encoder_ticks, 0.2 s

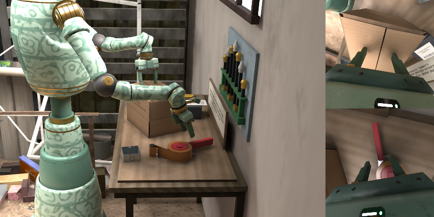R joints 15 37 -10 71 63 -72 8, 476 -453 914, 37 5 -93, 11 -99 -1, 55. L joints 43 -4 -53 74 75 -114 6, 433 -70 1024, 2 -21 -98, 100 7 0, 70. Torso joints 521. Base. Camera -274 -1901 1693, 37 85 -38, 92 -39 2
2223,2471,1933,2854,2769,1229,2140,55,2543,2001,1446,2896,2900,754,2120,70,521,0,0,2048

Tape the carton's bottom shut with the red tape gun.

2231,2463,1933,2825,2756,1249,2134,55,2540,2000,1445,2890,2895,764,2111,70,521,0,0,2048
